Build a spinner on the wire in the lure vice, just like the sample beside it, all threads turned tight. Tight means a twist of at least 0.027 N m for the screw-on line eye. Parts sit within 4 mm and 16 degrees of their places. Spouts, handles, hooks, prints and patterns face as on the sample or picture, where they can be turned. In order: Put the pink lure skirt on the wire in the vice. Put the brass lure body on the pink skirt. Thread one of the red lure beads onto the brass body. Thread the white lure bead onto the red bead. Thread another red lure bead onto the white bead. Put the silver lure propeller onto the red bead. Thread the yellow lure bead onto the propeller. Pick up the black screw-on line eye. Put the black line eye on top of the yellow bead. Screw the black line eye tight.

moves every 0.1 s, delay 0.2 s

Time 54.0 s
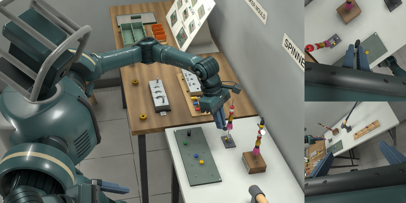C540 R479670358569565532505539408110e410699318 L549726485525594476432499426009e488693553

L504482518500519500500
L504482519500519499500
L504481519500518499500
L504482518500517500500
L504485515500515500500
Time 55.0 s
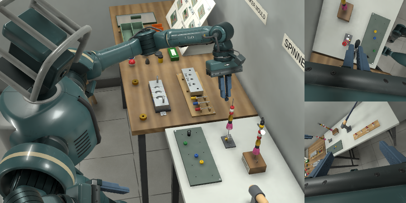C540 R479670358569565532505539408110e410699318 L554709502509594467403500475009e488685555

L501500500
L509501501
L516501502
L518502502
L514502502
L508502502
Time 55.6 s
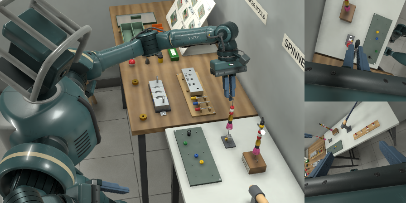C540 R479670358569565532505539408110e410699318 L558710502508594467403500475009e490684552

hold
hold
hold
L500501500
L500503500
L500505500
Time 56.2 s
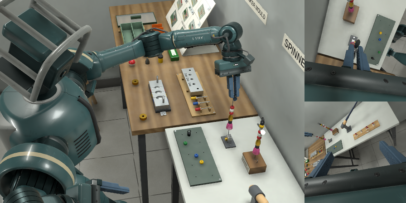C540 R479670358569565532505539408110e410699318 L561710503509594467403500475009e492684550

L500505500
L500504500
hold
hold
hold
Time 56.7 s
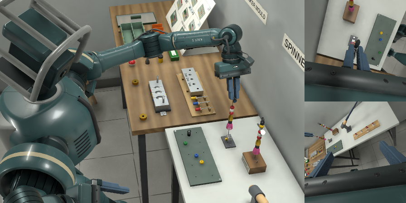C540 R479670358569565532505539408110e410699318 L561713503509594467403500475009e491685550

L500508500
L500516500
L500519500
L500515500
L500508500
hold
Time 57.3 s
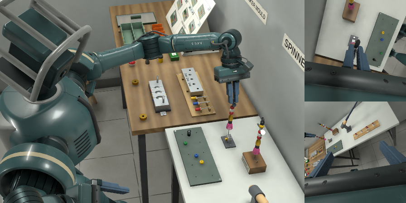C540 R479670358569565532505539408110e410699318 L561718503509594467403500475009e491687551

hold
hold
L500500500500500500513
hold
hold
hold
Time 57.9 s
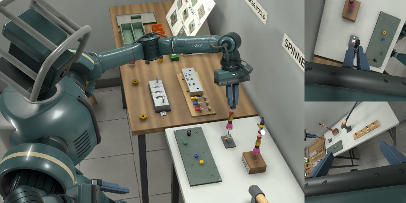C540 R479670358569565532505539408110e410699318 L561720503509594467403500475011e490688551

L499497504
L497493510
L492489515
L483487519
L480491514500498500500
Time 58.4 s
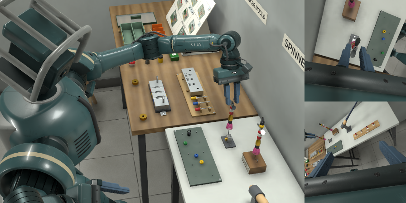C540 R479670358569565532505539408110e410699318 L561718505509594467403500475022e490688552

L482500502500495500500
L486511489500490500500
L489517482499486500500
L490520479499483500500
L490521478499482500500
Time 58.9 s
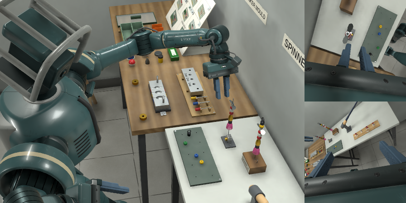C540 R479670358569565532505539408110e410699318 L552717508512594468405501468022e483689560

L490521478499482499500e496505503
L490521478499482499500
L490521479499482499500
L490521478499482500500
L489521478499482500500
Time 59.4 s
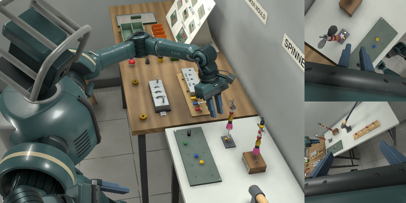C540 R479669358569565532505539408110e409699318 L546728497522593472420501440022e480693562

L489521478499482500500
L489521479499482500500
L490521479499482499500
L489521479500482499500
L489520479500482500500
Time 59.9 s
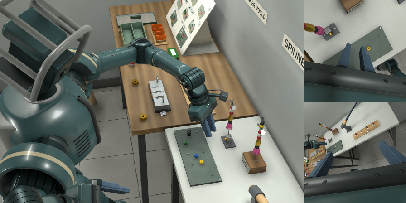C540 R479670358569565532505539408110e409699318 L541739485531593479444500417022e482698559

L490518481499484500500
L493514486499488500500
L495509492499493500500
L498503497500497500500
hold
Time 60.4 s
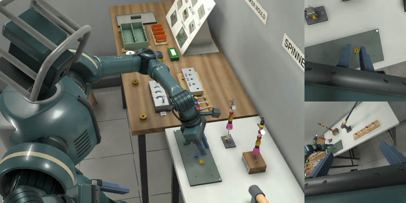C540 R479670358569565532505539408110e409699318 L535749476536592489470500405022e487705551

hold
hold
L500508499
L499515498
L498520498
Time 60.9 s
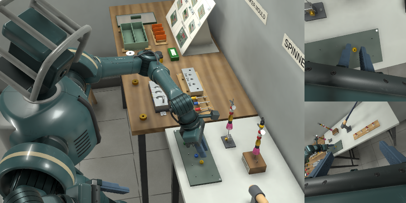C540 R479670358569565532505539408110e409699318 L535750475537592490473500404022e487705550

L499520499
L500519499
L500515500
L500508500
hold
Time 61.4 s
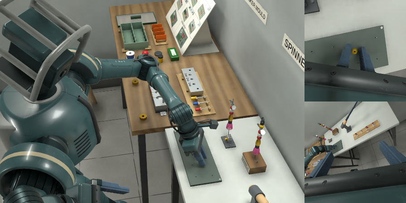C540 R479670358569565532505539408110e409699318 L534760474537592489473500404022e486709549

L500500500
L500500500500500500478
hold
hold
hold
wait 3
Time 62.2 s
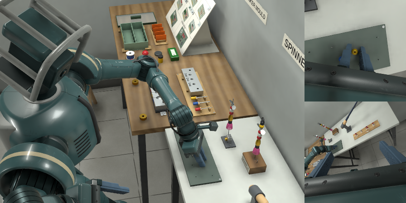C540 R479670358569565532505539408110e409699318 L534761474537592489473500404015e486710549

hold
L500492500
L501482501
L504471505500499500500
L507464510500498500500
L512459516500498500500
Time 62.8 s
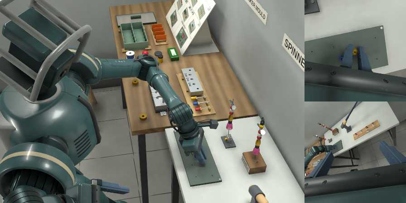C540 R479670358569565532505539408110e409699318 L535757474537592489473500404013e486709549

L515458521500498500500e501476509
L517457524500497500500
L518457524500497500500
L518457524500497500500
L518457524500497500500
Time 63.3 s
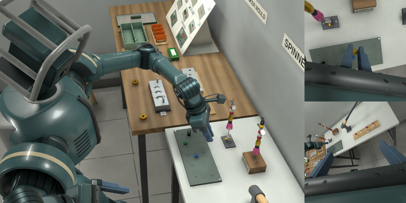C540 R479670358569565532505539408110e409699318 L541736483537592491477500403013e487698554

L518458524500496500500
L520461524500496500500
L526471524
L530483523
L526495518
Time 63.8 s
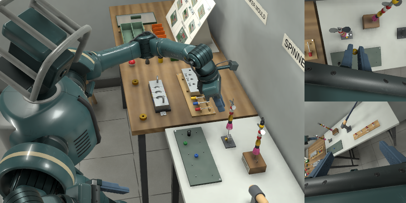C540 R479670358569565532505539408110e409699318 L551714496538592493483499401013e487688555

L518500511
L509502505
hold
L500501500500499500500
hold
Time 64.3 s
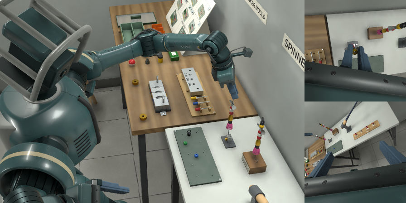C540 R479670358569565532505539408110e409699318 L562710503538592493483499401013e489686553

hold
L500503500
L500507500
L500511500
L500512500
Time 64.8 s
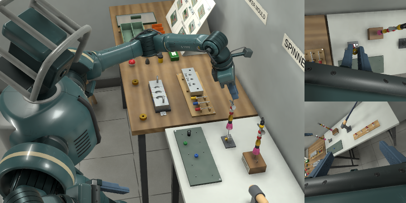C540 R479670358569565532505539408110e409699318 L562711503538592493484499401013e489686553

L500512500
L500510500
hold
L500502500
hold
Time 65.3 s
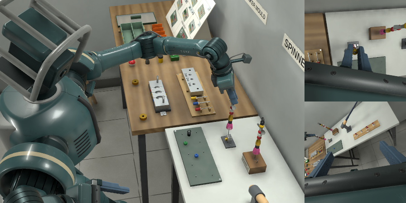C540 R479670358569565532505539408110e409699318 L562717503538592493484499401013e488689554

L500500500
L500500500500500500510
hold
hold
hold
L499500500
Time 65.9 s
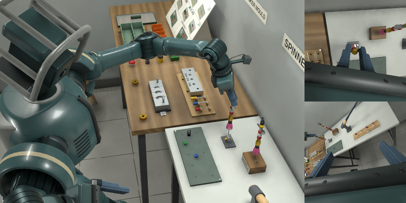C540 R479670358569565532505539408110e409699318 L562717503538592493484499401023e488689554

L492499501
L484499503
L473500505
L466504505500499501496
L468511505500496504500
L473518505500492509500
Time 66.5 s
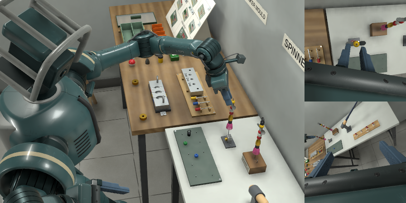C540 R479670358569565532505539408110e409699318 L556717504538592493484500401023e484689558

L474525505500489512500
L472529505499488513500
L471532506499488513500
L472532506500488513500
L473531505500488513500
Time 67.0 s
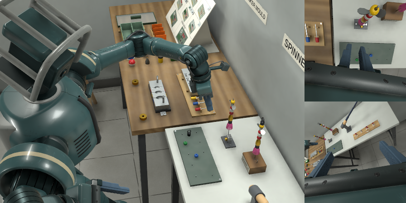C540 R479670358569565532505539408110e409699318 L540727507524597498499498400019e479693563

L474528504499488512500
L479522503499491509500
L486515502500494506500
L494507501
L498503501500499502500
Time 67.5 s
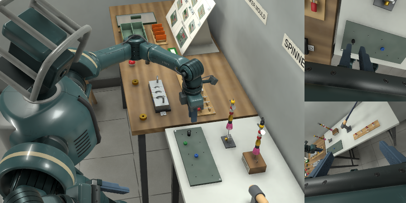C540 R479670358569565532505539408110e409699318 L526742510503600500520499402019e475698566

hold
hold
L500507499500501499500e499499501
L500516499500502499500
L499523499500503500500
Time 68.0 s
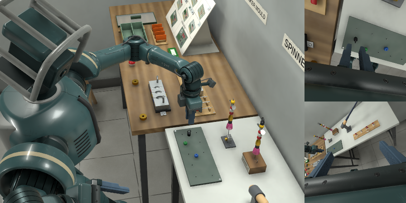C540 R479670358569565532505539408110e409699318 L525744511500600500523500403019e475698566

L499526499500503500500
L499525499500502500500
L500521500
L500517500
L501514500
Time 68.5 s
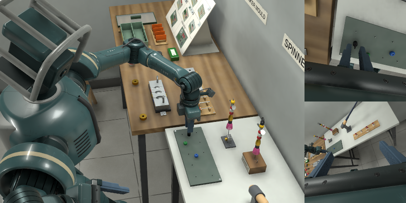C540 R479670358569565532505539408110e409699318 L524755510500600500519500402019e474701566

L500509500
hold
L500500500
L500500500500500500481
hold
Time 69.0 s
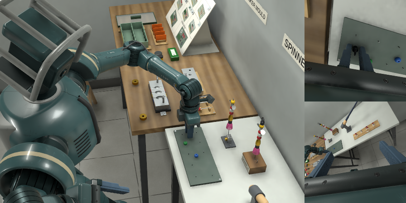C540 R479670358569565532505539408110e409699318 L524761510500600500519500402019e474703565

hold
hold
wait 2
L500491500
L500482500
L502476500500498500500
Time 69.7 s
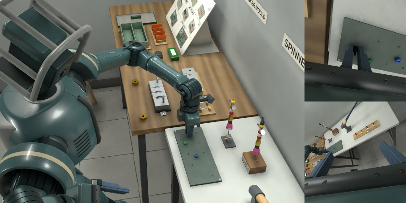C540 R479670358569565532505539408110e409699318 L524761510500600500519500402012e474704565

L504476499500495500500
L507478498500489500500
L508483498500484500500
L510483498500482500500
L510482498500481500500
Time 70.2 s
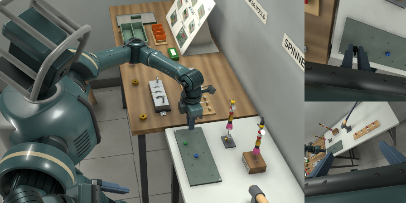C540 R479670358569565532505539408110e409699318 L526750510500600500527500404012e475700565

L511481497500481500500
L511481497500481500500
L511481497500481500500
L510481497499481500500
L510481498500482500500
